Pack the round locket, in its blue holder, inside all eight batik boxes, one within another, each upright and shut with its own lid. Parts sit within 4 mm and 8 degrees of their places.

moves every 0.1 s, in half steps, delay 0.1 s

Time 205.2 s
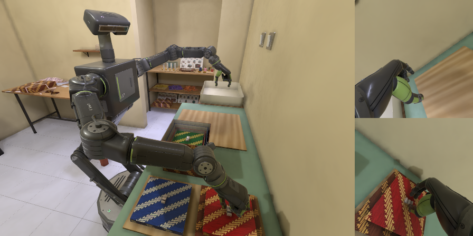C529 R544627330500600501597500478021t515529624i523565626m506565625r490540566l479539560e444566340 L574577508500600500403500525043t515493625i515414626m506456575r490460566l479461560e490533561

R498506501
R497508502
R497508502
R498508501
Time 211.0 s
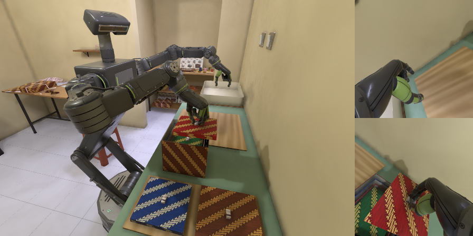C529 R518578392503600496597496478009t515534624i524558626m506558625r491540559l479538554e444544339 L575577508500600500403500525043t515493625i515414626m506456575r490460566l479461560e490533561

R469522567e534496524
R477546545e525512517
R485560526e517530508
R492556510
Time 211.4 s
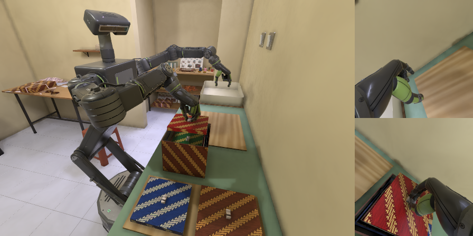C529 R513585405504600494597495478009t515534624i524558626m506558625r491540559l479538554e451543344 L575577509500600500403500525043t515493625i515414626m506456575r490460566l479461560e490533561

R497542502
R497524499
R497508499
hold
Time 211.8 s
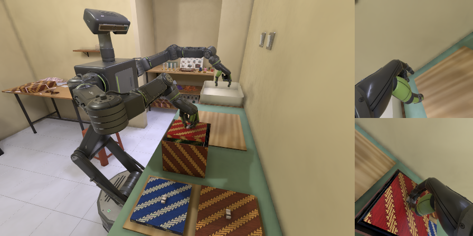C529 R513593406503600494597495478009t515534624i524558626m506558625r491540559l479538554e452548344 L575577508500600500403500525043t515493625i515414626m506456575r490460566l479461560e490532561

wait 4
R497498499
hold
R496500498
hold
hold
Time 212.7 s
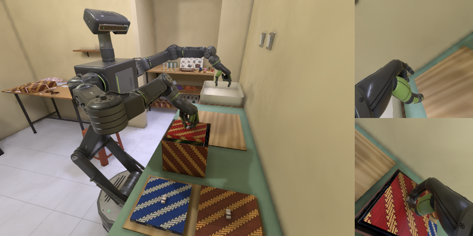C529 R513593406503600495597495478009t515534624i524558626m506558625r491540559l479538554e452549344 L575577509500600500403500525043t515493625i515414626m506456575r490460566l479461560e490532561

hold
R497498499501500497500
R496500498504500495500
R496502498506500494500
R496500498505500492500
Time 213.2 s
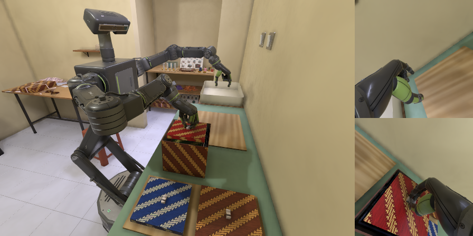C529 R512594406505600496597494478009t515534624i524558626m506558625r491540559l479538554e451549343 L575577509500600500403500525043t515493625i515414626m506456575r490460566l479461560e490532561

R494502499
R496504498501502497500
R499506498502502499500
R497508499
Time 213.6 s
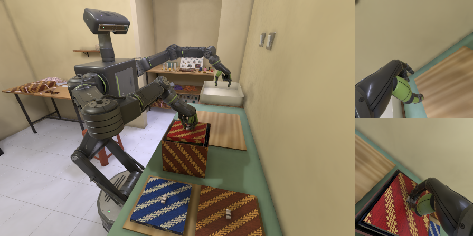C529 R512595405509600498597491477009t515534624i524558626m506558625r491540559l479538554e450551342 L574577509500600500403500525043t515493625i515414626m506456575r490460566l479461560e490532561

R497508499
R497506499
R497504502
R497504502
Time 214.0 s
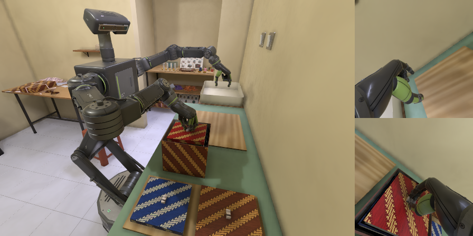C529 R512597405509600498597491477009t515534624i524558626m506558625r491540559l479538554e449552342 L575577509500600500403500525043t515493625i515414626m506456575r490460566l479461560e490532561

R497506502
R497506502
R496506500
R497508499
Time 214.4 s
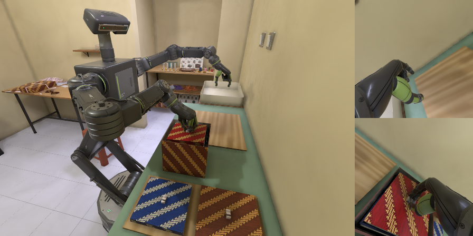C529 R512598406509600498597491477009t515534624i524558626m506558625r491540559l479538554e450553342 L575577509500600500403500525043t515493625i515414626m506456575r490460566l479461560e490532561

R498508497
R500508496
R500506496
R500506496
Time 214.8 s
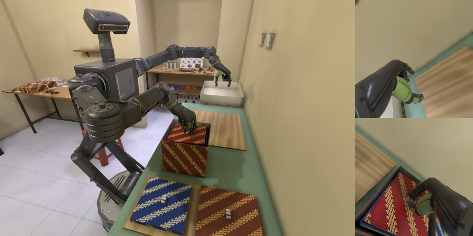C529 R512601406509600498597491477009t515534624i524558626m506558625r491540559l479538554e450554342 L575577509500600500403500525043t515493625i515414626m506456575r490460566l479461560e490532561

R500506496501500502500
R499506498504500502500
R499506498
R497506499
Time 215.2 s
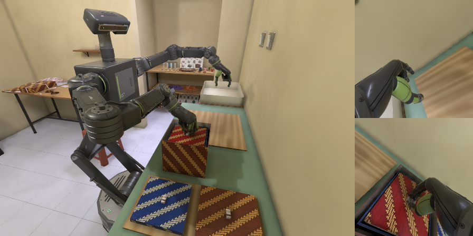C529 R513602405508600500597493477009t515534624i524558626m506558625r491540559l479538554e449555342 L575577509500600500403500525043t515493625i515414626m506456575r490460566l479461560e490532561

R496506498503500501500
R498506497504500502500
R500504496505500504500
R499504498507500503500
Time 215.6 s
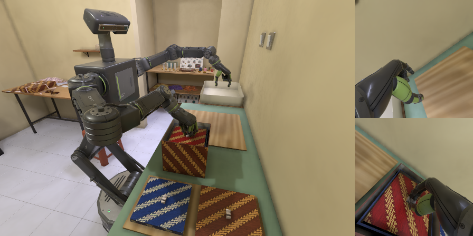C529 R513604405507600501597494477009t515534624i524558626m506558625r491540559l479538554e448556341 L575577509500600500403500525043t515493625i515414626m506456575r490460566l479461560e490532561

hold
R496500498
hold
hold
